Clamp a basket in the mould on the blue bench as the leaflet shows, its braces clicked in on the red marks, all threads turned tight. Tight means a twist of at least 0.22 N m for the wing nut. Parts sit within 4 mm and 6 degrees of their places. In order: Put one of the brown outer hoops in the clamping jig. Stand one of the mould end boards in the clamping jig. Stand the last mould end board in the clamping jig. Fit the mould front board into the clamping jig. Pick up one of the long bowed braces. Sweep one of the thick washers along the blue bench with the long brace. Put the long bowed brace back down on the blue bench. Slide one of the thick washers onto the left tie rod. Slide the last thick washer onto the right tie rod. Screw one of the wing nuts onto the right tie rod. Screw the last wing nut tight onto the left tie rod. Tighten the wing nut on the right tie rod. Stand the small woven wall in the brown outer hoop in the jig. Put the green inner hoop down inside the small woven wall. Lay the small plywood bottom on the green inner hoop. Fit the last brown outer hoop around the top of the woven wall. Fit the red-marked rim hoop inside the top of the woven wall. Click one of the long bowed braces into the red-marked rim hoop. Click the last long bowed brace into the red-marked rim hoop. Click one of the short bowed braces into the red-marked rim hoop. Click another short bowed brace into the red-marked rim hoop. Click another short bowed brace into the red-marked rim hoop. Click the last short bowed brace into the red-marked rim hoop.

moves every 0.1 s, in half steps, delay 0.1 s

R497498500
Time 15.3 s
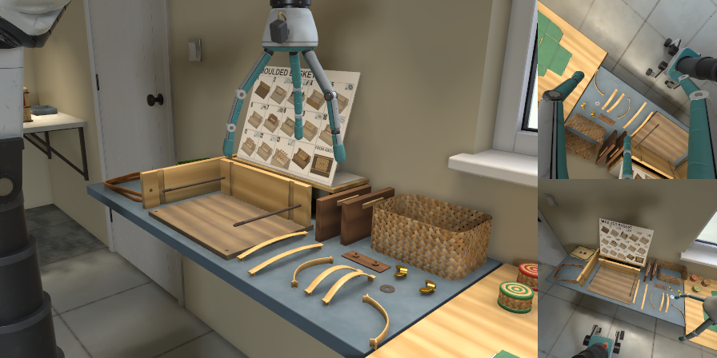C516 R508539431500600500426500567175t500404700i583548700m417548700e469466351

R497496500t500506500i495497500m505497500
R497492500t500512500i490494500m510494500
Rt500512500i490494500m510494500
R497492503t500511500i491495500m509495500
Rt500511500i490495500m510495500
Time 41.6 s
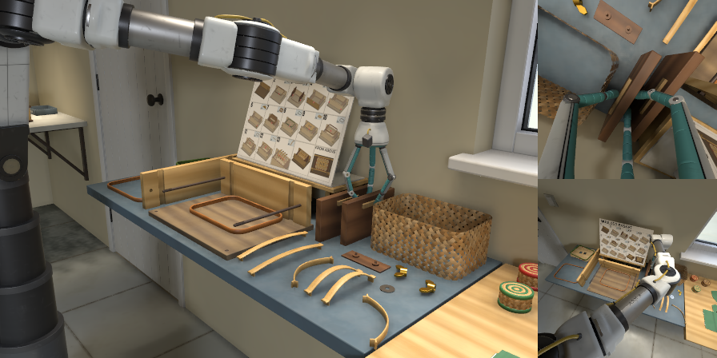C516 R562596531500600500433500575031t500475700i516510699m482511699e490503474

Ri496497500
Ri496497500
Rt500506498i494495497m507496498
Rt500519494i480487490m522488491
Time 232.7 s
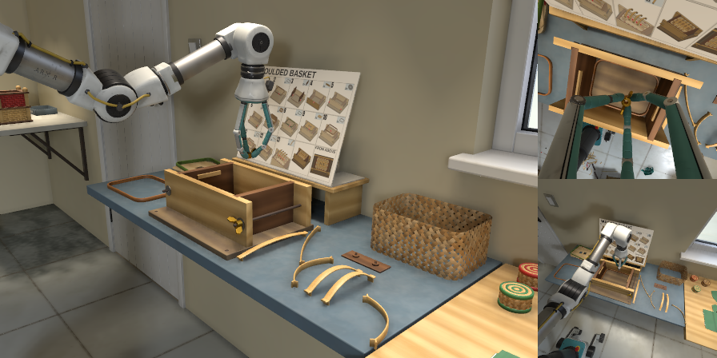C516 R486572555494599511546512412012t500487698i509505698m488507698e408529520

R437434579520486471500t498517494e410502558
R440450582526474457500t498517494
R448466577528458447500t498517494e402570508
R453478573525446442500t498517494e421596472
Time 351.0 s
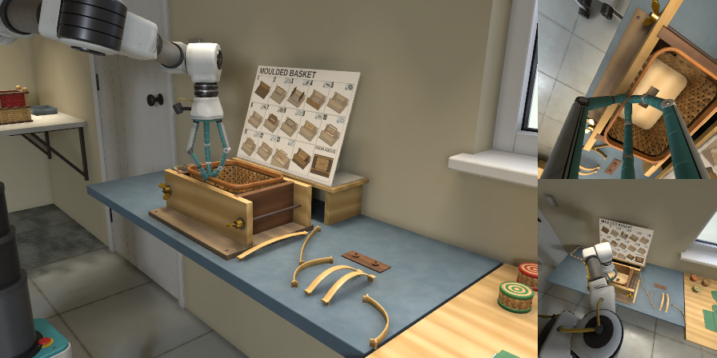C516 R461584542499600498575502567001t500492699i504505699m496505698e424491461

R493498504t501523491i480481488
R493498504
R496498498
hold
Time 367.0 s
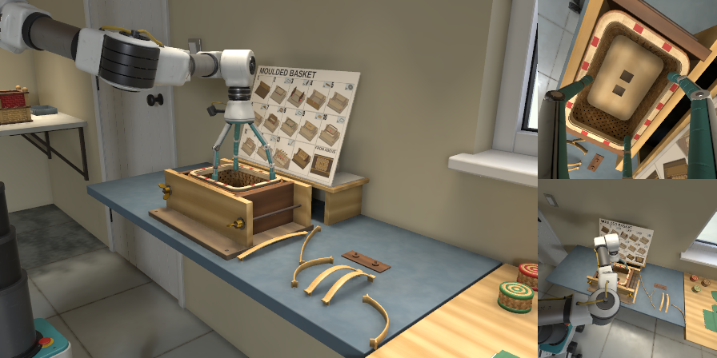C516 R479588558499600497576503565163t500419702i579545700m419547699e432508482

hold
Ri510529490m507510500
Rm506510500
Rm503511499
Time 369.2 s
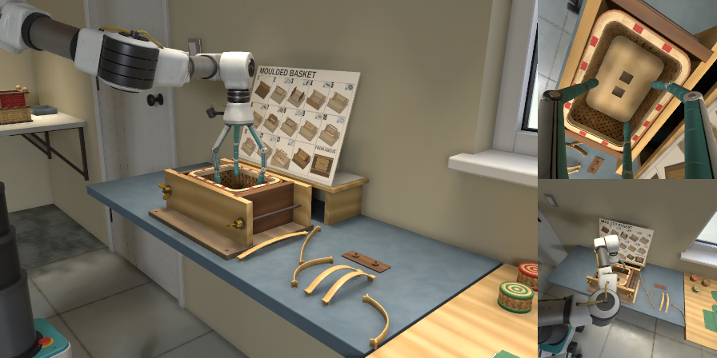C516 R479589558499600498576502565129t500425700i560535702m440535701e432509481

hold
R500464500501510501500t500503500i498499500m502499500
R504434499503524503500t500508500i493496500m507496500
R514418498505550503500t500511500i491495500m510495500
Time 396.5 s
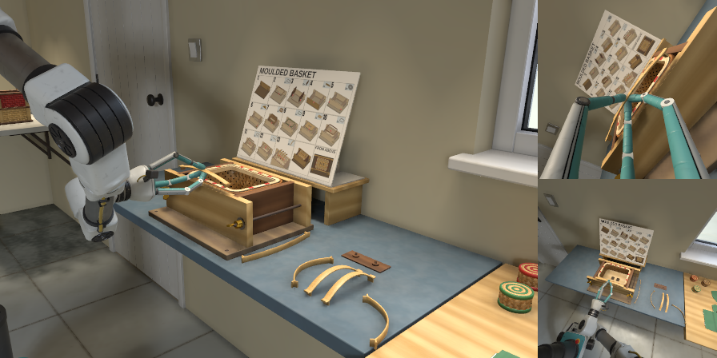C516 R456580538575500566500600500001t500491700i505504699m496504700e432528425

R496522504
R494528503
R496522501500498500500
hold
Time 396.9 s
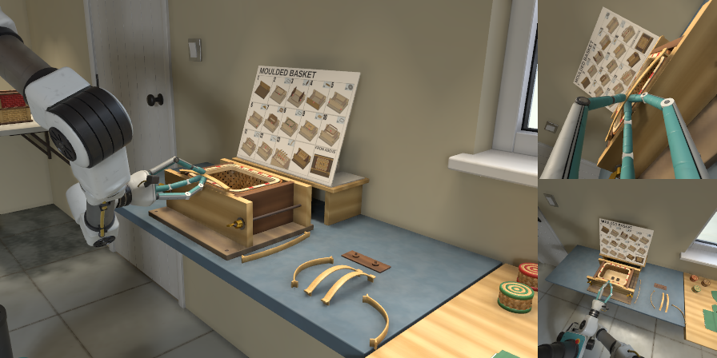C516 R456584539575500567500600500001t500491700i505504699m496504700e432530426

hold
Rm510493495
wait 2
Rt500508497i492495496m508494496
Rt500501498i500500498m500499498
Rt500493500i509505500m491505500
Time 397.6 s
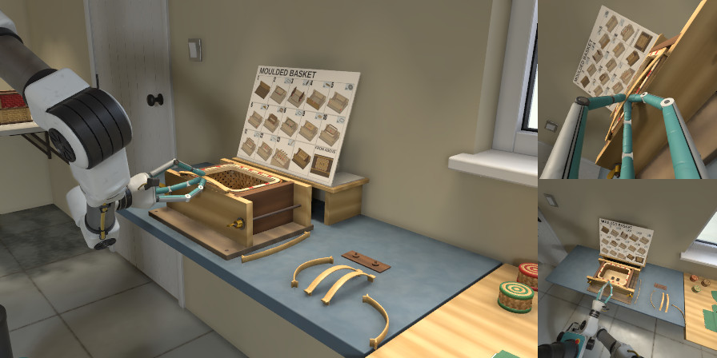C516 R456584539574500567500600500001t500491700i505503699m496503699e432531426

Rt500491500i512506501m488506500
Rt500491500m489506501
Rt500496500i507505501m492505501
Ri505505501m494505501
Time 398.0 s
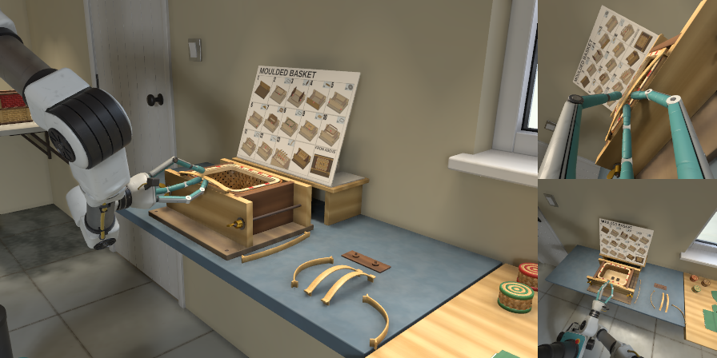C516 R456584539574500567500600500021t500480699i514507699m486507699e432530426

hold
Ri504506501m495505501
R499504501i504506502m496505502
Ri504506502m496506502
hold
Ri504507502
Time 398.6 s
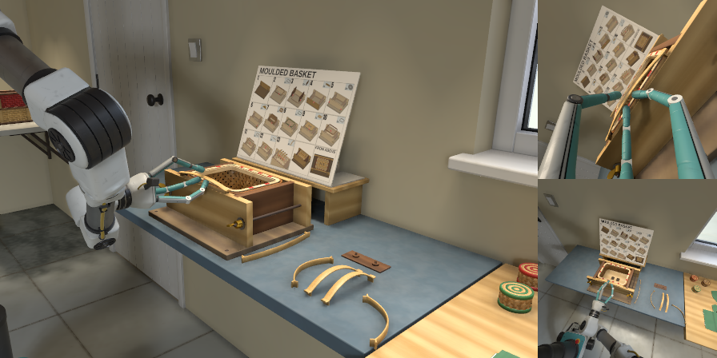C516 R456584539574500567500600500024t500480699i516507699m483507699e432531426

Ri504508502m496507502
Rm496508502
Ri504509502
R495504497t500497500i507511502m493510502
R476504479t500494500i511513501m490512502
R455502459i511514501m489513502
R456494451i509513501m491512501
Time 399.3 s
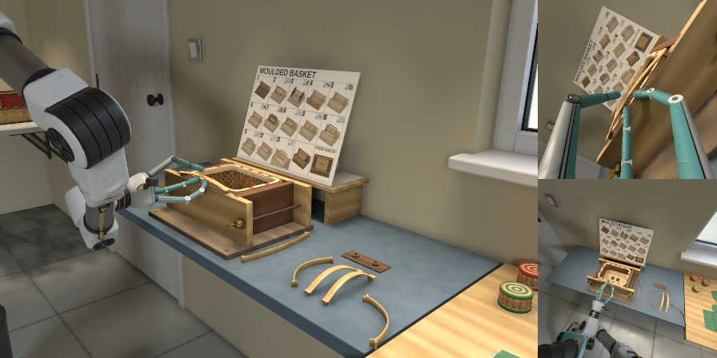C516 R455584538574499567500600500032t500477699i520510700m480510700e432530426

R477478459i504506500m496507500
R525454480501500501500i497494499m503495499
R568436498504500504500i494492499m506492499
R601426511512500511500i495493500e525418477
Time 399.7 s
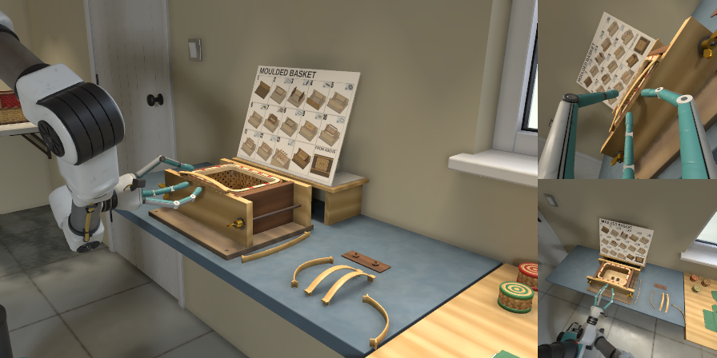C516 R451582531574500567500600500049t500474699i527520700m473520700e431527421

R614424519523500520500i497497500e524420481
R618430526531502537500
R614436532534504553500
R607448538534506568500
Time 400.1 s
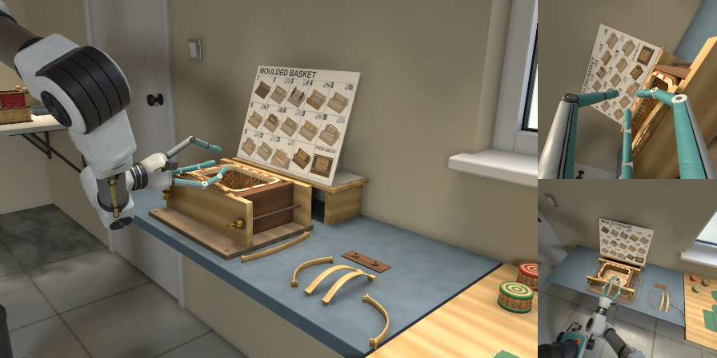C516 R467571533574500567492599508039t500474699i522513700m478513700e435514418

R594462542534510580500
R573476545533516588500
R554486545532520590500
R530492546530526591500
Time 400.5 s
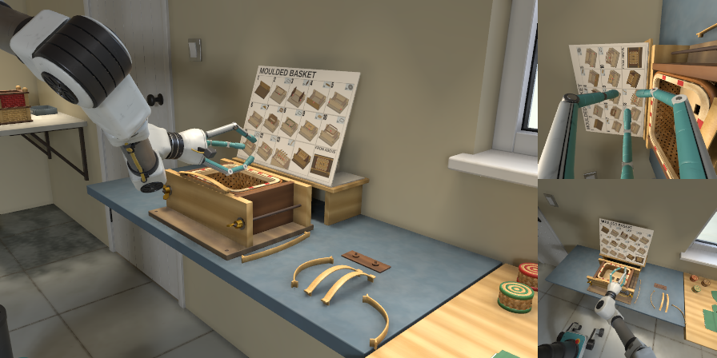C516 R488565540573521565450581531039t500474699i522513700m478513700e436505416

R516496542528532588500
R498498540526538586500
R485496535525542585500
R474492528522548582500e521496535
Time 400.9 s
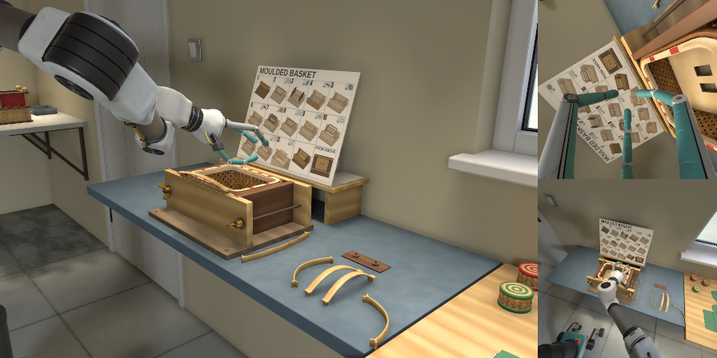C516 R492566547566547559425539554038t500474699i522513700m478513700e439504419

R465486524518552580500
R456480520514558579500
R450476516511560576500
R444472510509566573500
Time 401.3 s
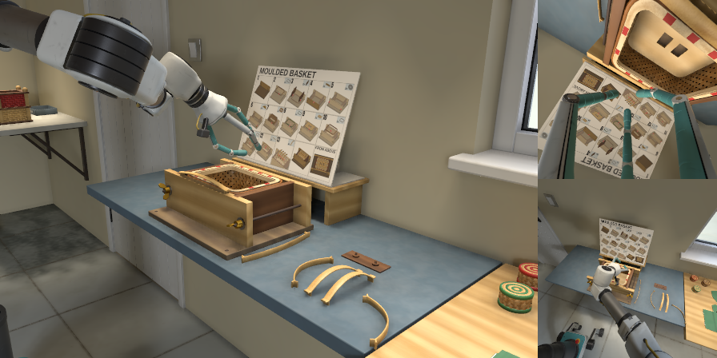C516 R487565551554569548437496577038t500474699i522513700m478513700e443505426

R442470504506568570500
R441470500502572565500
R442476495498576564500
R442486490494578559500
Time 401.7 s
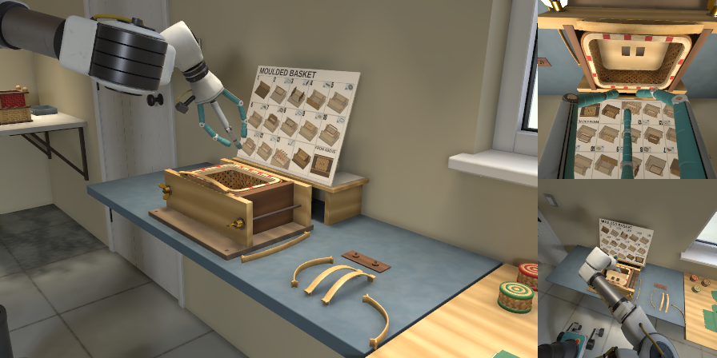C516 R477562551538586534479473594038t500474699i522513700m478513700e446505436

R443498484490580555500e514502552
R446518479486582550500e510506544
R452532476483580544500e506510537
R467530481487558530500e503508524
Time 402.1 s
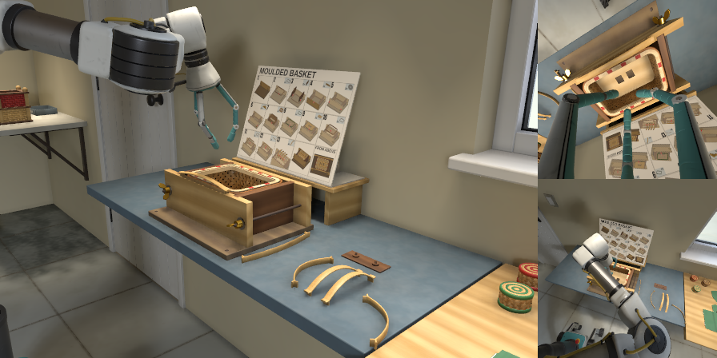C516 R467562549521596518525476594038t500474699i522513700m478513700e449506446

R482516489
R490504495497510505500
hold
hold
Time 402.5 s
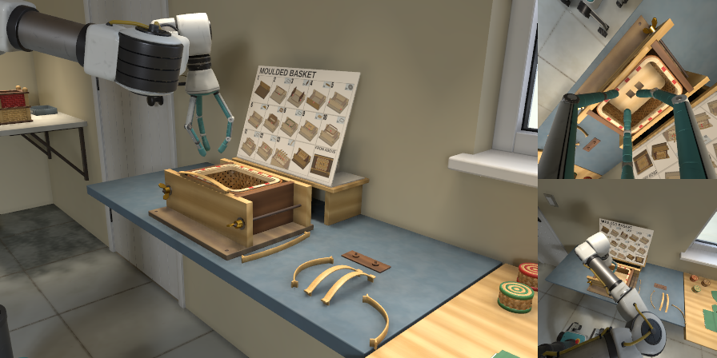C516 R462566545508599507556489582038t500474699i522513700m478513700e450507449

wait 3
R497498500
hold
hold
R488536484491526511500
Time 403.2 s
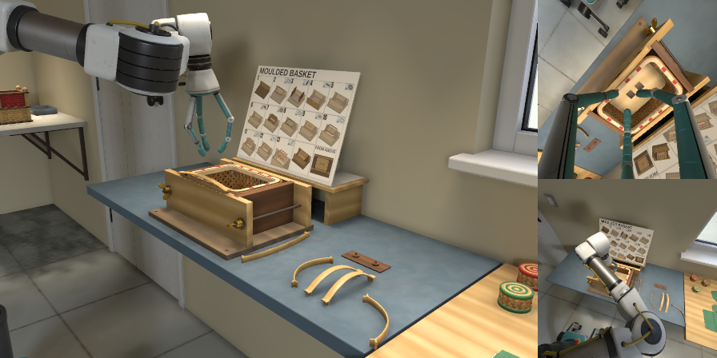C516 R461567545508599507557490582038t500474699i522513700m478513700e450507449

R480570472483548520500
R480568475483546520500
R489536485491528511500
hold
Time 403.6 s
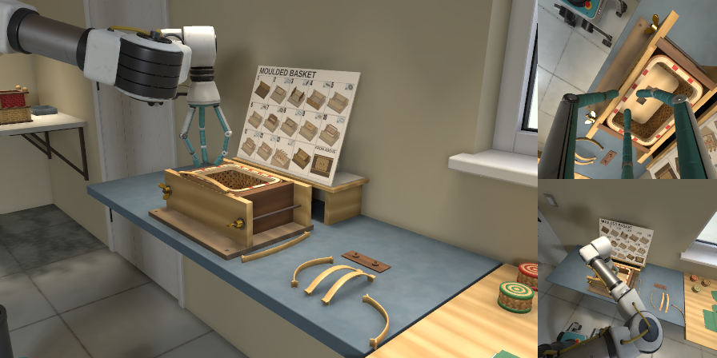C516 R459575541500600499572501570038t500474699i522513700m478513700e449510451

hold
hold
R496498501
R496510501
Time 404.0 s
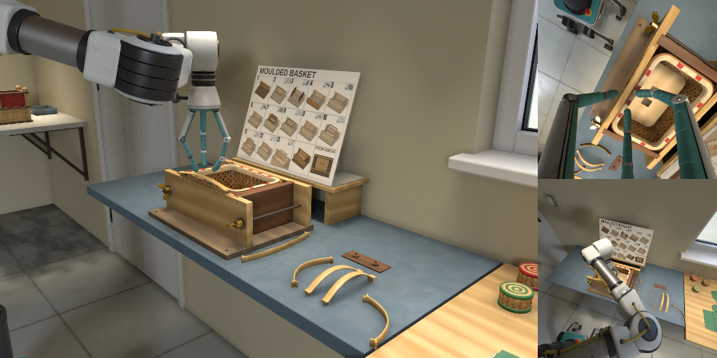C516 R458577540498600498575503566038t500474699i522513700m478513700e449510451

R493530501
R493538501
R493528501
hold
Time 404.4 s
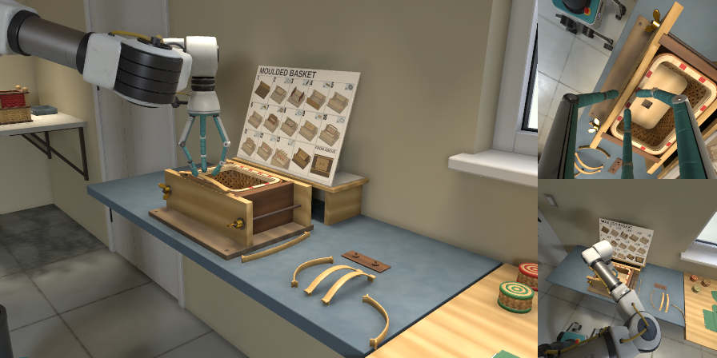C516 R458581541498600498575503566038t500474699i522513700m478513700e449512451

hold
hold
Rt500502500i497498500m503498500
Rt500505500i496497500m505497500
Ri496497500m505497500
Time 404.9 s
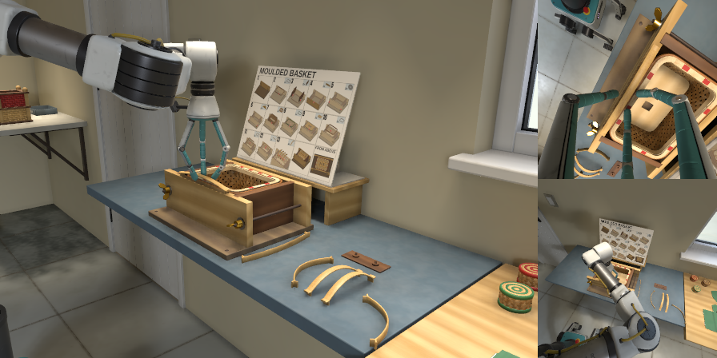C516 R458582541498600498575503566038t500474699i522513700m478513700e448513451

Rt500505500i495497500m505497500
Rt500505500i495498500m505497500
Ri495498500m505497500
Rt500505500i495497500m505497500
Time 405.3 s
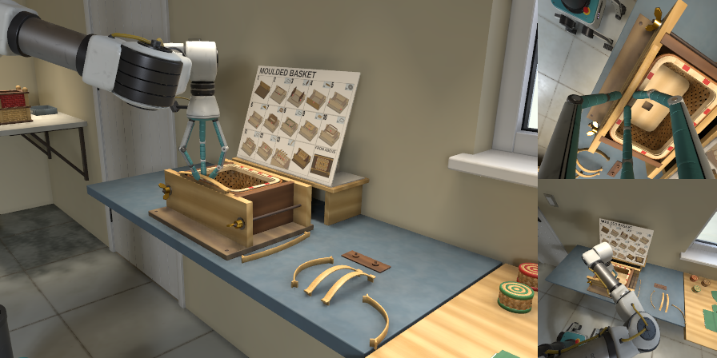C516 R458582541498600498575503566023t500482699i515509700m485509700e448513451

Rt500500501i496497500m505497500
Rt500499500i495497500m501499500
Ri495496499
Rt500501499i495496499
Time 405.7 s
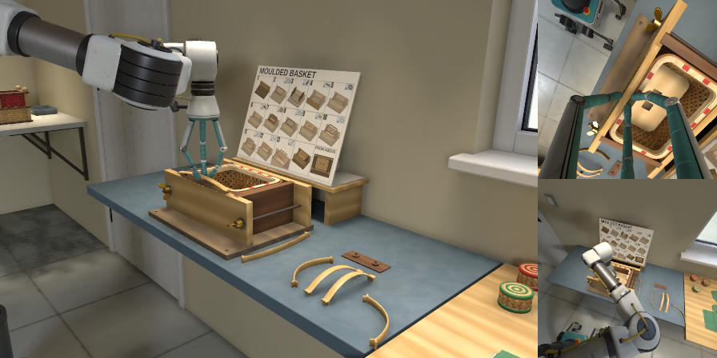C516 R458582541498600498575503566016t500482700i511507700m489507700e448513451

Ri495496499m499500499
Rt500504499i497497499m505497498
Rt500506498i496497498m507496498
hold
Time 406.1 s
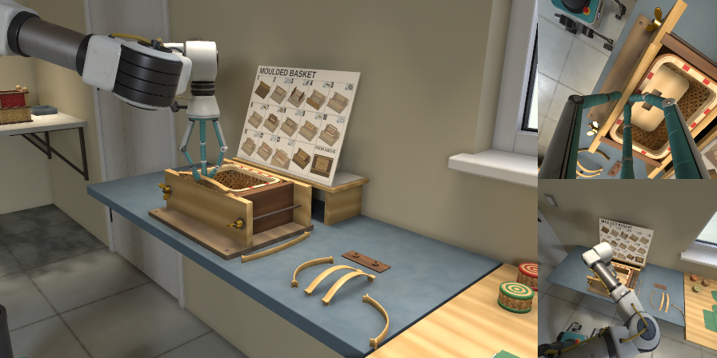C516 R458582541498600498575503566014t500481700i507505700m489506699e448513451

Ri497496498m502497499
Ri498495499
hold
hold
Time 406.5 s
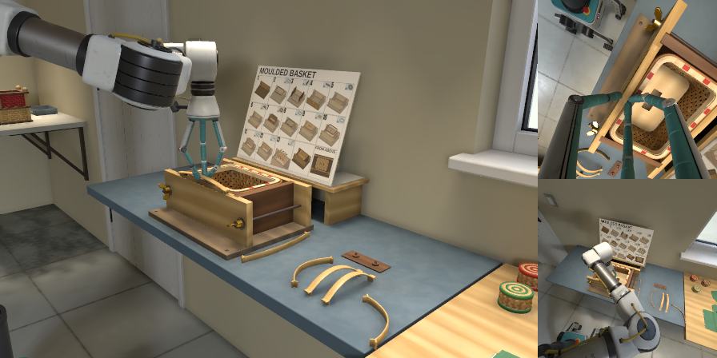C516 R458582541498600498575503566010t500482699i506505699m493506699e448513451

Ri499495499m500497500
R497490500
R497476500
R512466516
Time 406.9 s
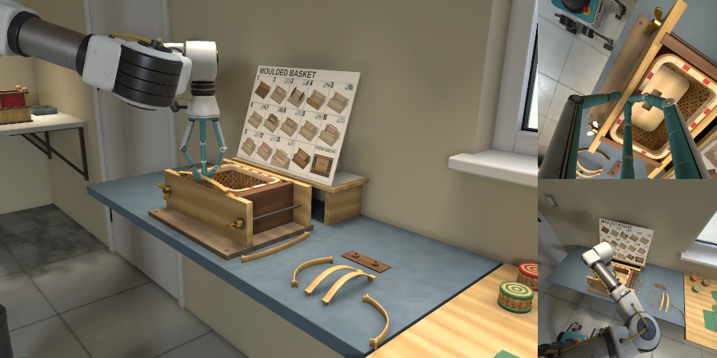C516 R458582541498600498575503566010t500482699i506505699m493505699e448513451

R539462543
R566472567
R584484578
R589498579t500505499m500496499
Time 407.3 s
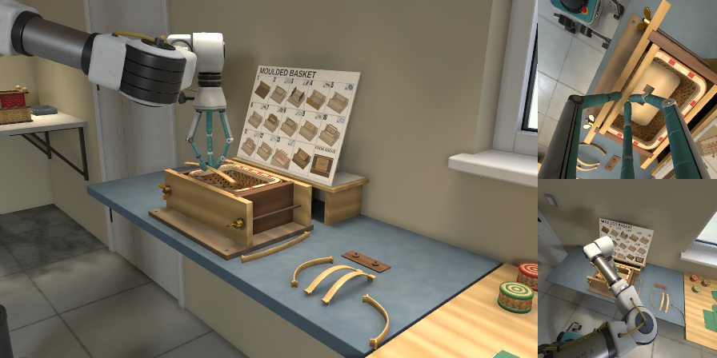C516 R463577546498600498575503566010t500482699i506505699m492505699e450512457

R592508576e502498598
R574512562e498496582
R545508538
hold
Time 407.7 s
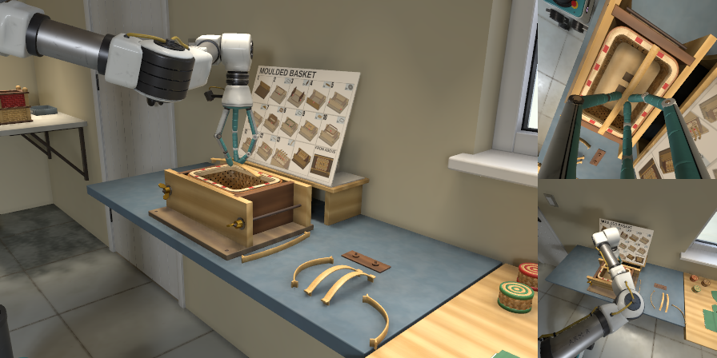C516 R479578559497600498575504566010t500481700i506505699m492505699e450512474

hold
hold
hold
R499510499499498499500
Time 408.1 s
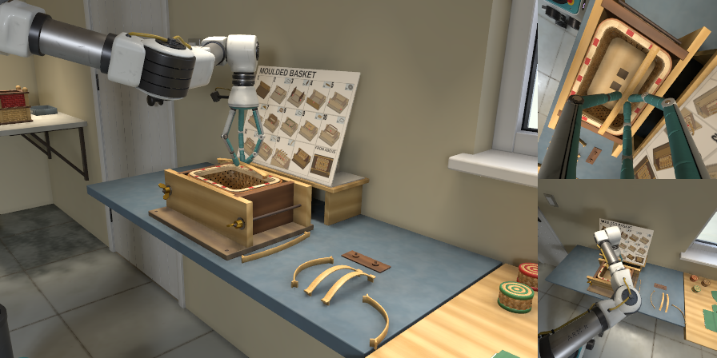C516 R481579561498600498575503566010t500481700i506505699m492504699e450512476

R500520497497498500500
R500524497
R500518500
R499510499
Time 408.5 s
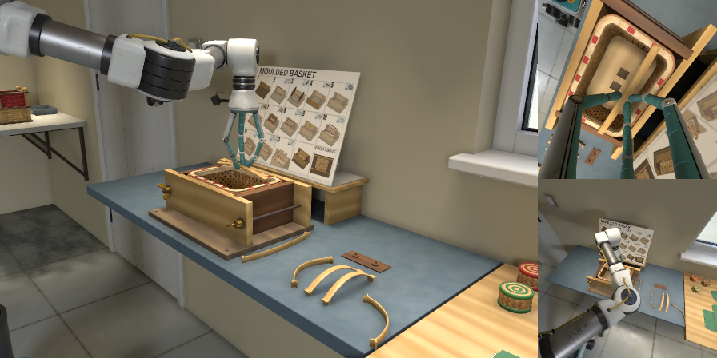C516 R482581561498600497574504567010t500481700i506505699m492504699e449513477

hold
hold
Rt500504499i499496499m500498500
Rt500501500i500499500m500499500
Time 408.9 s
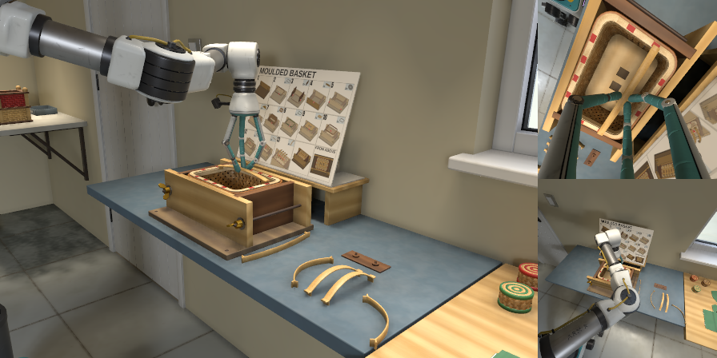C516 R482583561498600497574504567010t500481700i506505699m492504699e449513477

Rt500499500i501500500m499500500
Rt500499500i501501500m499501500
Rt500498500i502501500m498501500
Rt500498500i503501500m497501500
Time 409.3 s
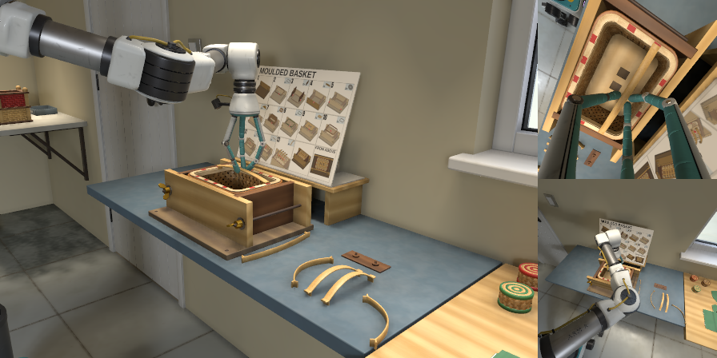C516 R482583561498600497574504567013t500480700i507506699m492505699e449513477

R496496501t500495500i506503500m494503500
Rt500498499i509505500m493504500
Rt500500499i508504500m494504500
Rt500503500i505502500m496502501
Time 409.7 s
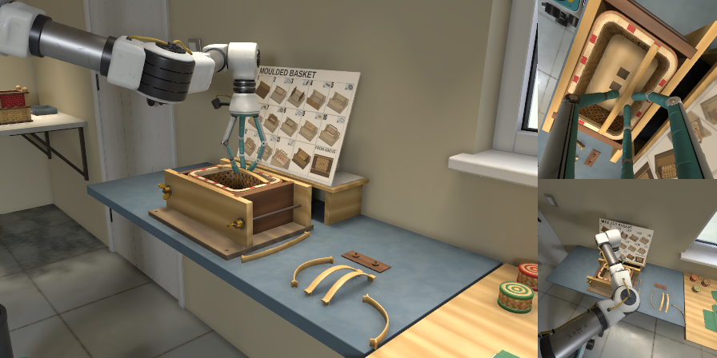C516 R482583561498600497574504567026t500476699i514509699m485509699e449513477

R497494500t500503500
R497484500
R495472497t500501500
R485474489503502497500
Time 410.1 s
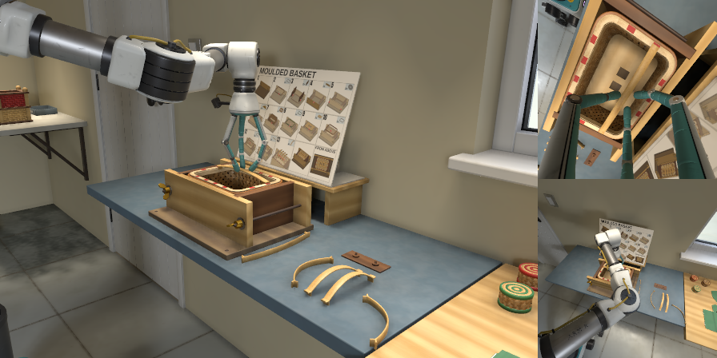C516 R482582561498600497574504567028t500479699i517510699m482510700e449513477

R476482479506504495500
R476492479506504495500
hold
hold
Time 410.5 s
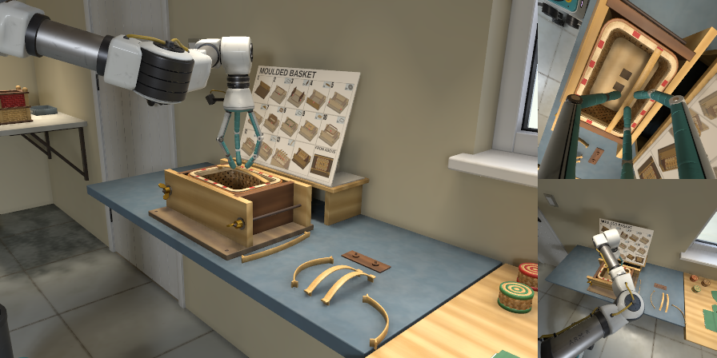C516 R479579558500600500576500566028t500479699i517510699m482510700e450513471

hold
hold
hold
R497502500499502499500m501500500
R497508500t500512496i486491495m515491494
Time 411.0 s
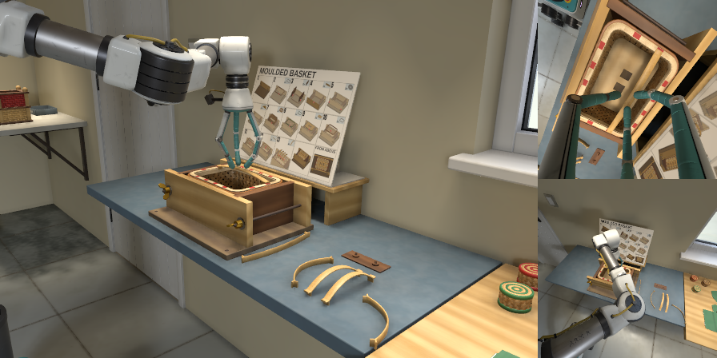C516 R479579558500600500576500565028t500479699i517510699m482510700e450513471

R497514500t500502500i499499500m502499500
R497516500t500507498i492495497m509495497
R497518500t500519493i477487489m523487489
R494520500t500502500i498499500m503499500
